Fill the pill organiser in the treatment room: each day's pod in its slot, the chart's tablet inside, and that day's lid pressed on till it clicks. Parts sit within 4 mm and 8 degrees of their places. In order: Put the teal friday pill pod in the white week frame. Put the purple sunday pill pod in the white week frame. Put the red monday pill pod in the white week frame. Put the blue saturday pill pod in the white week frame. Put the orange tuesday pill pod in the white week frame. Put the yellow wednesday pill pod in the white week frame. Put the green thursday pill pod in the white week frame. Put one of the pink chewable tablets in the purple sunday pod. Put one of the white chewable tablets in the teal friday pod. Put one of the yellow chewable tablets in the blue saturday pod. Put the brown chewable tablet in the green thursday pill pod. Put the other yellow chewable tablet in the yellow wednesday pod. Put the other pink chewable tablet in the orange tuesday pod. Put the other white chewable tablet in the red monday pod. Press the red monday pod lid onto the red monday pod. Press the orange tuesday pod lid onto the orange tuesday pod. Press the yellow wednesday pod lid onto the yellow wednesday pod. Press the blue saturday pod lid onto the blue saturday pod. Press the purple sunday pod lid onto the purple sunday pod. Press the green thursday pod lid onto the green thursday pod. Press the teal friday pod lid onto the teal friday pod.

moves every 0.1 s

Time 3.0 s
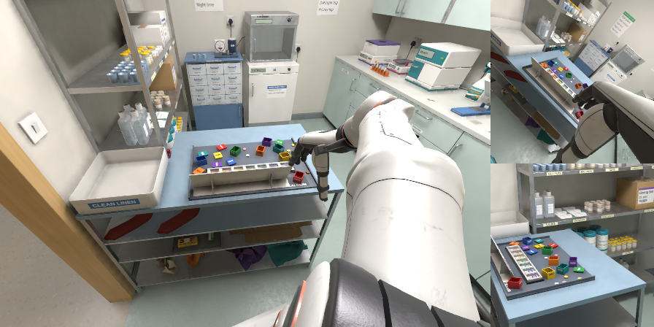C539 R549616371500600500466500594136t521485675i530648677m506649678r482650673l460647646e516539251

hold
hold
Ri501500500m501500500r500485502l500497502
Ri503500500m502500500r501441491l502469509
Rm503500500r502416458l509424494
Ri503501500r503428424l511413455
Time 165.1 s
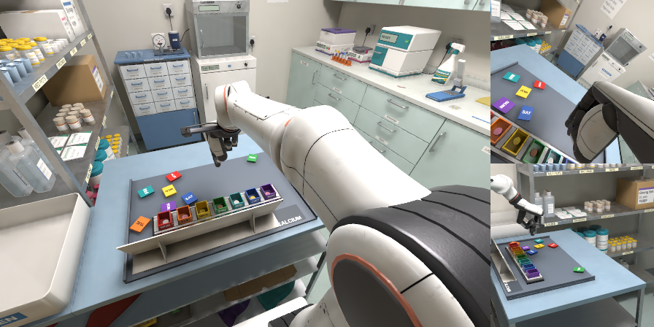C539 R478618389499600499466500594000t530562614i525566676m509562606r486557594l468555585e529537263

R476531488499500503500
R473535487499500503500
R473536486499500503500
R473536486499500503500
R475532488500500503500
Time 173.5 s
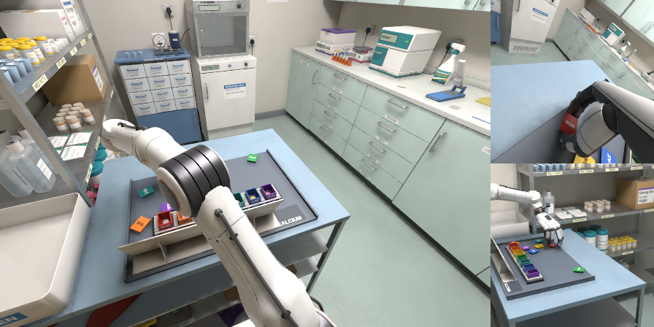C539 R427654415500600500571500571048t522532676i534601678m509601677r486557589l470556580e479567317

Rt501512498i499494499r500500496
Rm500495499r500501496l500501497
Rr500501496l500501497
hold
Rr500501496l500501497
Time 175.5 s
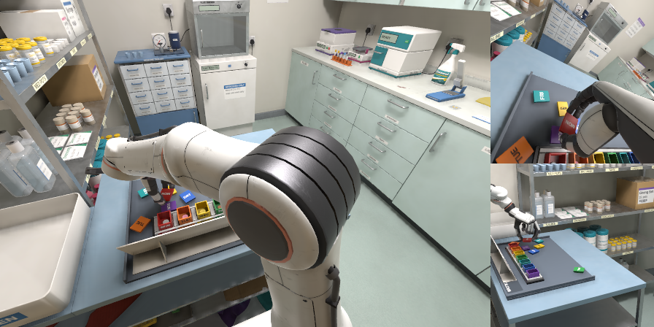C539 R432641376501600501501499600047t522532676i533601678m509601678r486560580l469559572e510539283

R506495470499484500500
R505495470499483500500
R505496471499484501500
R505497473499485501500
R504502479499488500500
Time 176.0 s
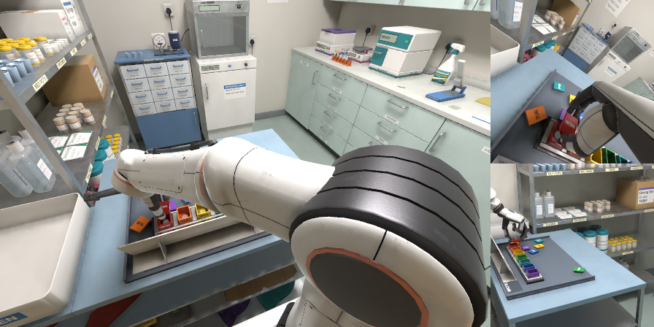C539 R434639361500600501471499596047t522532676i533601678m509601678r486560580l469559572e524537272

R503505485499492500500
R502504493499496500500
R501501498
hold
R501500500499500500500
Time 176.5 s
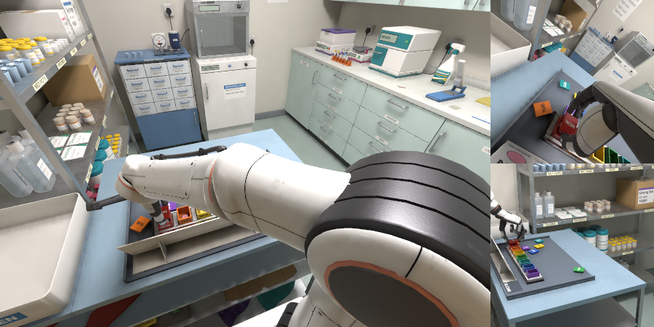C539 R435641358500600500466500594047t522532676i533601678m509601678r486560580l469559572e527537270

hold
hold
R501506500t500515497i500493499m499493498r500501500l501500501
R501513499t501524495i499488498m499489497
R501513499t502530493i499485497m499486496
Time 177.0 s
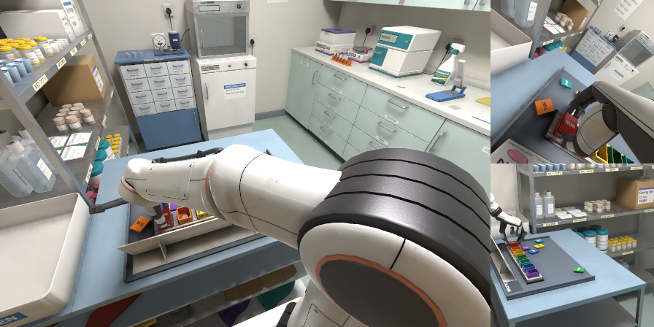C539 R435645358501600500466501594046t521533676i534600678m509601677r486561580l469559573e526537271

R501509500t503531492i498484496m500485495
R501508500m500485495
R501511500
R502514499
R502516499
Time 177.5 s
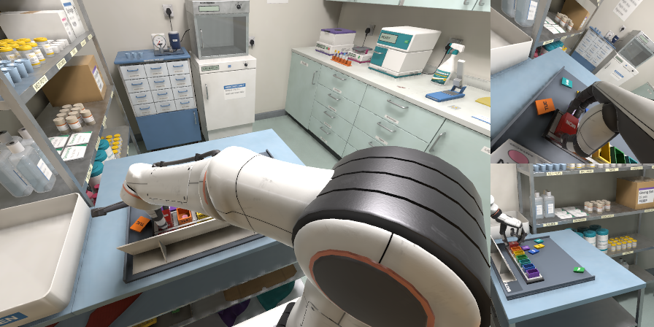C539 R434646358500600500466499594046t521532676i533599677m509599676r486561580l469559573e524537272

R502516499499500499500
R502515499
hold
hold
R502509499t503527493i499489498m499489498r499501499l500500499
R502504499t502519496i499492499m500493499r500501499
